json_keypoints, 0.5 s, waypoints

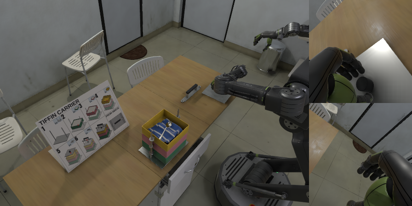R 423 -372 266, 21 -1 -98, 98 0 21, 55, tips 15 12 124, 21 81 126, 4 82 125, -13 82 121, -28 84 110. L 488 -75 36, -1 0 -100, -99 -12 1, 40, tips 15 -19 124, 21 -74 125, 4 -75 125, -12 -74 121, -27 -77 109. Base. Camera -43 1105 1058, 50 -52 -69, -71 -71 1
{"right": {"points": [397.1, -370.4, 383.7, 386.1, -372.2, 258.5, 459.2, -372.2, 274.5], "thumb": [14.8, 11.7, 124.2], "index": [20.8, 81.3, 125.5], "middle": [4.1, 81.7, 125.0], "ring": [-12.6, 82.3, 121.4], "little": [-27.9, 84.1, 109.7]}, "left": {"points": [488.7, -74.8, 155.5, 458.0, -78.6, 35.8, 517.6, -71.1, 35.3], "thumb": [14.9, -19.2, 124.1], "index": [20.9, -73.9, 124.9], "middle": [3.6, -74.8, 125.0], "ring": [-12.2, -74.4, 121.2], "little": [-27.4, -76.8, 109.0]}, "base": [0.0, 0.0, 0.000]}

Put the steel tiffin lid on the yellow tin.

{"right": {"points": [396.9, -370.3, 383.8, 385.9, -372.0, 258.6, 459.2, -372.1, 274.6], "thumb": [14.8, 11.8, 124.2], "index": [20.8, 81.5, 125.6], "middle": [4.1, 81.2, 125.2], "ring": [-12.6, 82.5, 121.4], "little": [-28.0, 84.3, 109.6]}, "left": {"points": [488.5, -74.0, 144.7, 458.6, -77.8, 24.9, 517.0, -70.4, 24.5], "thumb": [15.0, -21.6, 124.1], "index": [20.9, -71.9, 124.9], "middle": [3.6, -72.8, 124.9], "ring": [-12.2, -72.4, 121.2], "little": [-27.4, -74.3, 109.0]}, "base": [0.0, -0.1, 0.000]}
